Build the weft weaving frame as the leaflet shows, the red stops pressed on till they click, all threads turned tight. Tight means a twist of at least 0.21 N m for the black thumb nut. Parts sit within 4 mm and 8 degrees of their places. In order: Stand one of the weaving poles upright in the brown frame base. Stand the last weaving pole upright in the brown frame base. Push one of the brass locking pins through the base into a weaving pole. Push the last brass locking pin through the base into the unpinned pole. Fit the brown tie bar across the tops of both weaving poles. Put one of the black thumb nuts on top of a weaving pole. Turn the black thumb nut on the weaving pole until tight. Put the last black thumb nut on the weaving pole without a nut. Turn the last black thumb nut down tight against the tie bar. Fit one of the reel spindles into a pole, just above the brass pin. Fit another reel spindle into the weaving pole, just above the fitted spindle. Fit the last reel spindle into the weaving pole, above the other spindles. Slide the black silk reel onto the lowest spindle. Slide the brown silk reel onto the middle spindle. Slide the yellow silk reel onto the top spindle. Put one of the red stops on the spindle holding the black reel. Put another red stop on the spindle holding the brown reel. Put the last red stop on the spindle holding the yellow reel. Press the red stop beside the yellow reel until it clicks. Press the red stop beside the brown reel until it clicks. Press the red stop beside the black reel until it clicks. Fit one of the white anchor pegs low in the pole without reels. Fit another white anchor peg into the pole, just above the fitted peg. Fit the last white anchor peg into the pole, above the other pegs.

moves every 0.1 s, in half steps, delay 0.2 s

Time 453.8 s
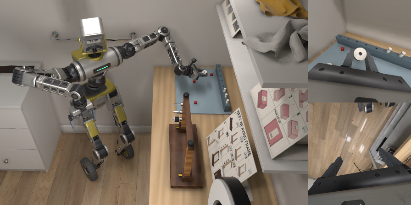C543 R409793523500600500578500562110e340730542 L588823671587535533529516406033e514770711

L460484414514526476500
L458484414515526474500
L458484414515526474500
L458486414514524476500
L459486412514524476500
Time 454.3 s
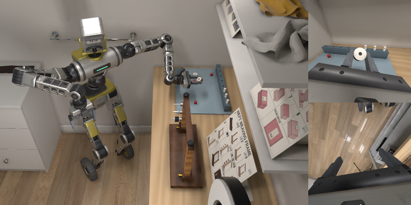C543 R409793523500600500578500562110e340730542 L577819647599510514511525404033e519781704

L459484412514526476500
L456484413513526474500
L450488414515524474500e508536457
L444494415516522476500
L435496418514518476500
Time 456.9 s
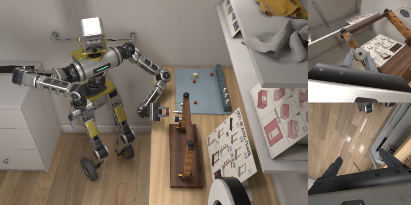C543 R409793523500600500578500562110e340730542 L520817571572451451501571430033e515818656

L503484482500502498500
L506478479501502496500
L508478479501502496500
L507482481500502498500
L506488487500502498500
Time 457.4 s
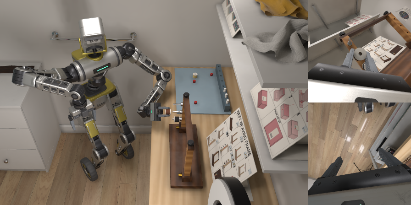C543 R409793523500600500578500562110e340730542 L522813567570450450501571430033e516817654

L505496495
hold
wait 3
L502498500
L504498499
L506500499
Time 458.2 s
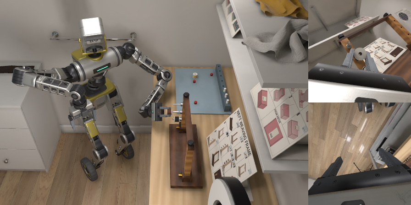C543 R409793523500600500578500562110e340730542 L523811565569449449501571430033e516816653

L508500499
L508500501
L508500501
L508500499
L510498500
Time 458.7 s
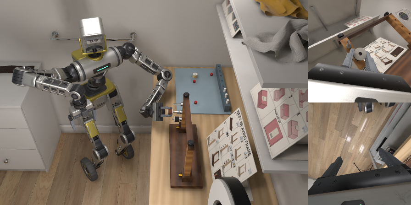C543 R409793523500600500578500562110e340730542 L525811565569449449501571430033e517815654

L510498500
L510498500
L511500498
L511500498
L510500500
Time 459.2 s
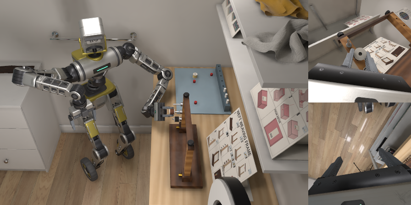C543 R409793523500600500578500562110e340730542 L528810564569449449501571430033e517814654

L512498500
L512498500
L510500500
L510500500
L510500500
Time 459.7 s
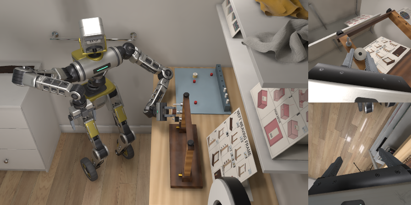C543 R409793523500600500578500562110e340730542 L531810564569449449501571430033e518813655

L510500500
L512500500
L512498500
L510498500
L510498500
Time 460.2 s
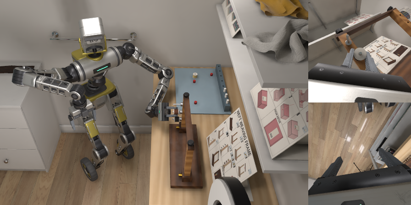C543 R409793523500600500578500562110e340730542 L534810564569449449501571430033e519813656

L508500499
L506500499
hold
L500500500
hold
hold
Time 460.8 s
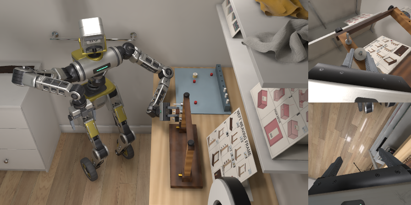C543 R409793523500600500578500562110e340730542 L535810564569449449501571430033e519812656

hold
hold
hold
L502500498500500500518
hold
hold
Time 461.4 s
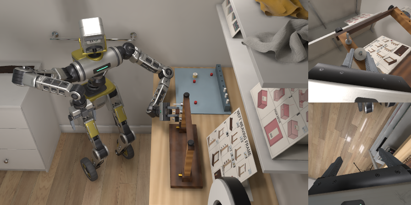C543 R409793523500600500578500562110e340730542 L535810564569449449501571430033e519812656

hold
L498504502
L491506503
L479510506
L464510510
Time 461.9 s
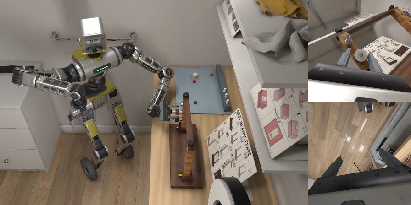C543 R409793523500600500578500562110e340730542 L535810564569449449501571430050e519813656

L458510517498498502500
L461512524497498504500
L484510536495494507500
L515504551488490512500
L547500565483488517500
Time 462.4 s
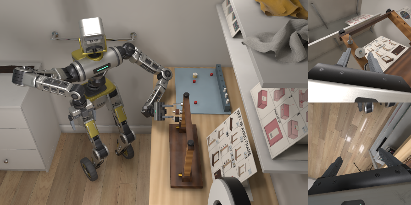C543 R409793523500600500578500562110e340730542 L525813569571450451500570429051e516817657

L572496576480484523500e516482547
L585492582479482527500e517474552
L587492584479482527500e515472555
L587494584477482526500e513470555
L587496584477482526500
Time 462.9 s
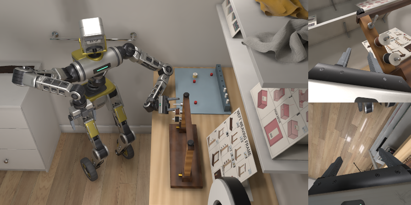C543 R409793523500600500578500562110e340730542 L539812586584457467498558419051e519813668

L585496584479480527500
L579500585479480527500
L568504589481480527500
L557510593483480527500
L544516597483480529500
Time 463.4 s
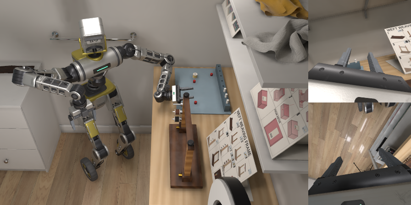C543 R409793523500600500578500562110e340730542 L563811610597476491501540408051e521804683

L531524601485480530500
L525528602487480530500
L523528601487478530500
L523528603486478532500
L523528603486480532500
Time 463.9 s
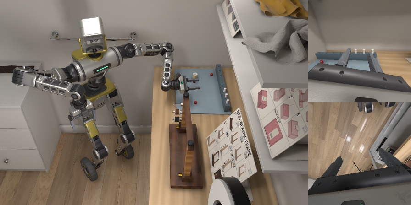C543 R409793523500600500578500562110e340730542 L574817641599506513511525404051e519786702

L519528599485480530500
L514528592485478530500
L508524581483478529500
L502520571481476527500
L499520565481476525500e478466519
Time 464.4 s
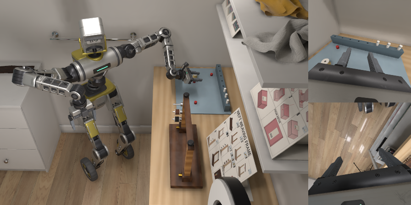C543 R409793523500600500578500562110e340730542 L579825668589537529524516404051e513766712

L496520558479476525500
L495518554480476523500
L493518554480476523500
L493516554480476523500
L493516554479476525500
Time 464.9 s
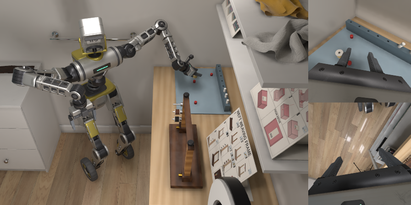C543 R409793523500600500578500562110e340730542 L578830684570561537544505410051e507757716

L493518552479476525500
L493518550480476523500
L494522546482478519500
L494528535487482516500
L496528524492488511500
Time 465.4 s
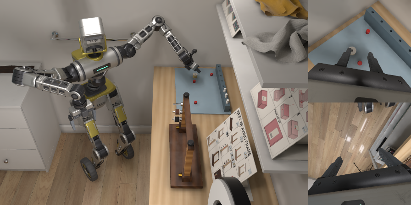C543 R409793523500600500578500562110e340730542 L576835699545582536563500422051e504753718

L498524512495494507500
L499516506
hold
hold
hold
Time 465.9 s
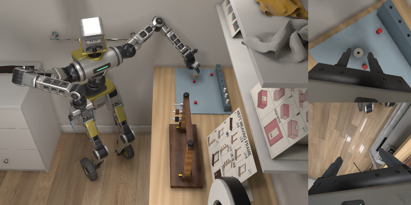C543 R409793523500600500578500562110e340730542 L575841703536587534568500427051e505754718

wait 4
L500504500500500500504
L500508500
L502518500
L502526502
L502534502
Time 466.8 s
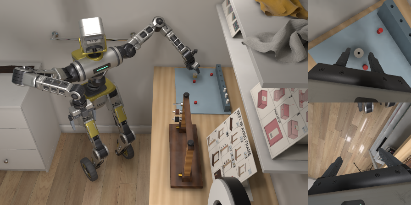C543 R409793523500600500578500562110e340730542 L575843703536587534568500427055e505755717

L504536503
L504534501
L502528500
L502518500502500498500
L500510500
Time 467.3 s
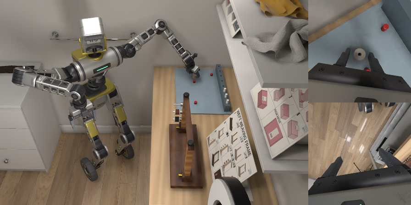C543 R409793523500600500578500562110e340730542 L576851704536587534568500427055e508759716

L500506502500500500500
L500502500
hold
hold
hold
L500500500500500500460
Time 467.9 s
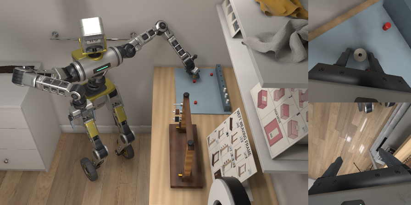C543 R409793523500600500578500562110e340730542 L576854704537586535569500427055e509760715

L500500500500500500460
L500500500500500500460
L500500500500500500490
L500500500500500500490
L500500500500500500490
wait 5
L500492500
L500480500
L500462498
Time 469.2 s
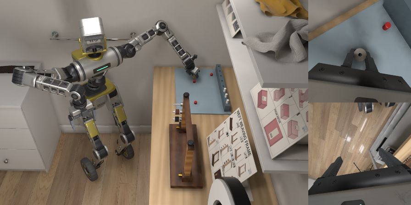C543 R409793523500600500578500562110e340730542 L576854704537586535569500427032e509760715

L501448496502502498500
L498440487505506497500e480480513
L498440475507512493500
L497446461512520490500
L494454450516526489500
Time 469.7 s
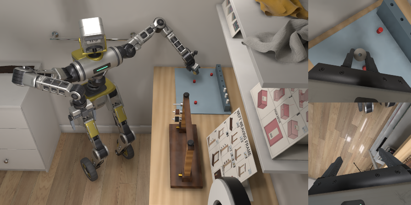C543 R409793523500600500578500562110e340730542 L576841702540585535566500425032e504754718

L496460444519528487500
L496460442519528485500
L494460440519528485500
L493460438519530485500
L495462438519530485500
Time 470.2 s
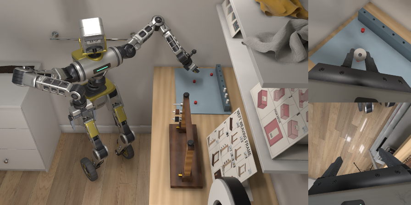C543 R409793523500600500578500562110e340730542 L575829689556574536548506412032e504753718

L494460440519528485500
L492460440519528485500
L491460437519530485500
L489464433519528485500
L484470426517528483500
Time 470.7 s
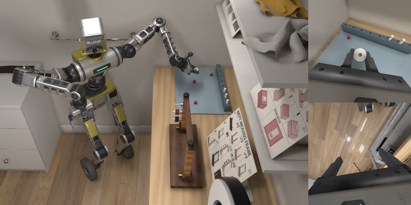C543 R409793523500600500578500562110e340730542 L573817670577557529521520404032e508755715

L476478417516528480500
L469484409516526478500
L464488402514526476500
L461490398512526476500
L459492397512526476500e524610441
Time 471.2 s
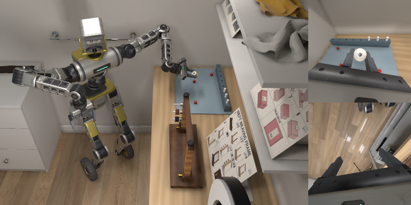C543 R409793523500600500578500562110e340730542 L568810650590541517503533406032e515767710

L457492397515526474500e518596430
L455492395515526474500e511588427
L455492397513524474500
L448492402511524471500
L441490406511522471500
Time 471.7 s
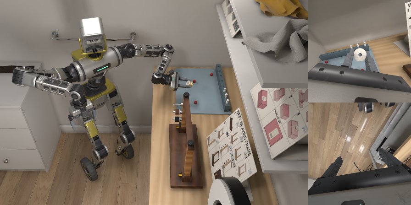C543 R409793523500600500578500562110e340730542 L556808622598518497489546412032e521796693

L434490411511518470500
L430488415512516468500e478558427
L427488416512516466500e465566435
L425490420512514466500e464554437
L427490420510514467500
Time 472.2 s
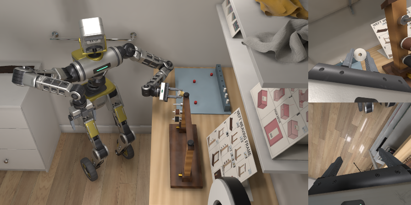C543 R409793523500600500578500562110e340730542 L538805593597489478489561422032e516817668

L432488423509514469500
L451490435509512473500
L470490448505510481500
L489492468504506489500
L501496484
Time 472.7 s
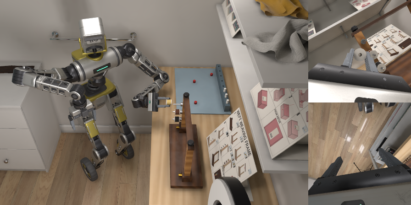C543 R409793523500600500578500562110e340730542 L521802573587465465500570429032e511822653

L505498495500502500500
hold
hold
hold
hold
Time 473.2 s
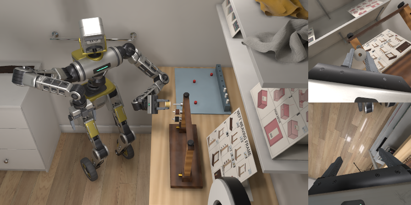C543 R409793523500600500578500562110e340730542 L521801570585463463500571429032e511822652

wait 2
L501496496500500498500
L501492492
L502486486
L505482483500502498500
L507482481
L507484483
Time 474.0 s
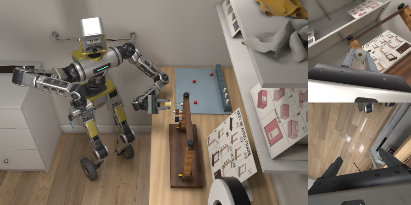C543 R409793523500600500578500562110e340730542 L522798567584462462501571430032e512821650

L506490491
L505496497
hold
hold
hold
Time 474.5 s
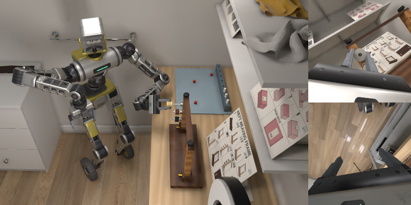C543 R409793523500600500578500562110e340730542 L523796565584461462501571430032e512820649

hold
L502498498
L504498499
L506498499
L506500499
L506500501
L508500501
L508500499
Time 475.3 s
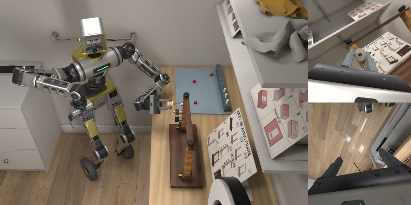C543 R409793523500600500578500562110e340730542 L524796564584461462501571430032e513819649

L510500500
L510500500
L510500500
L511498498
L511498498
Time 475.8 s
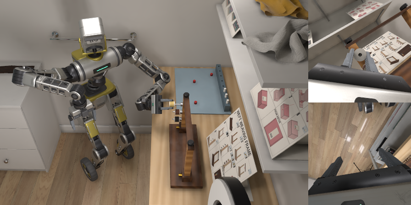C543 R409793523500600500578500562110e340730542 L527796565584461462501571430032e514818650

L510500500
L510500500
L512500500
L512500500
L510500500
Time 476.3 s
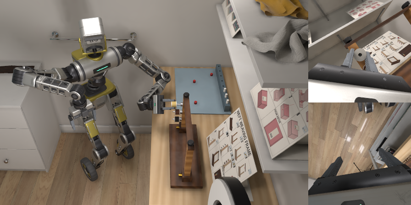C543 R409793523500600500578500562110e340730542 L530796564584461462501571430032e514818651

L510500500
L510500500
L510500500
L510498500
L510498500
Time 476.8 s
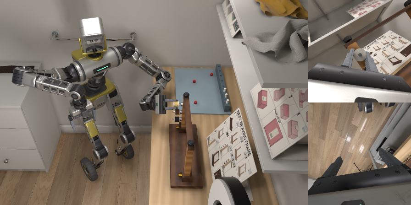C543 R409793523500600500578500562110e340730542 L533796564584461462501571430032e515817652

L510500500
L508500499
hold
hold
L502500500500500500518
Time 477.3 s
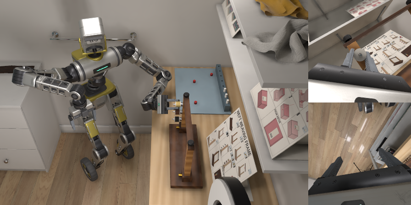C543 R409793523500600500578500562110e340730542 L535795564584461462501571430032e516816652

hold
hold
hold
L496500499e503494496
L489502502
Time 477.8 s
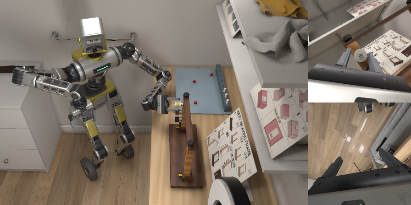C543 R409793523500600500578500562110e340730542 L535795564584461462501571430050e516816652

L479506506
L464510508
L457512515
L457516523497498504500
L471520536494498509500
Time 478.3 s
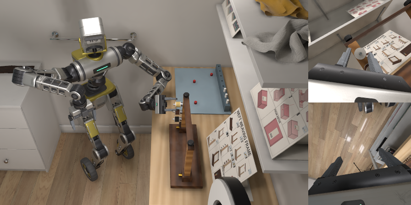C543 R409793523500600500578500562110e340730542 L530797566584461462500571430050e514818652

L495526550491498515500
L521528567486496522500
L539532578481494527500
L548534584481492529500
L550534584480492531500
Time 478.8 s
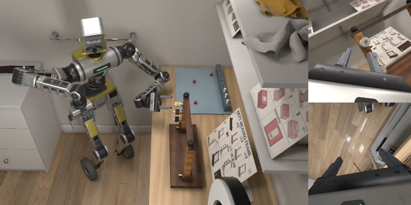C543 R409793523500600500578500562110e340730542 L526803577589469466494566425050e513821659

L550534584480492531500e513474575
L550534584482492531500
L551534582484490532500
L549532580486488532500
L549530580491484531500
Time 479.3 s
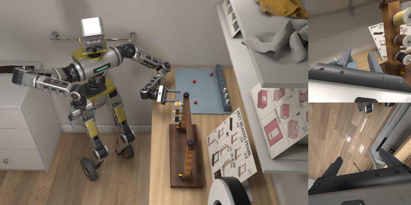C543 R409793523500600500578500562110e340730542 L541813603597493477482545412050e516813684

L547530577495480530500
L546530575499480530500
L546528573498480532500
L546526575498478532500
L544528575498478532500
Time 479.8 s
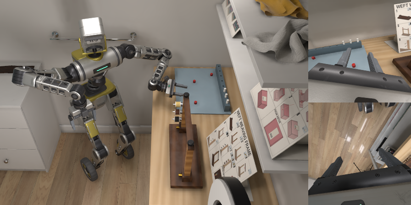C543 R409793523500600500578500562110e340730542 L554822625597521492485534407050e517797700

L542528574498480532500
L540526576496480532500
L533524577495480530500
L525524577491480529500
L519522578487480530500e477400516
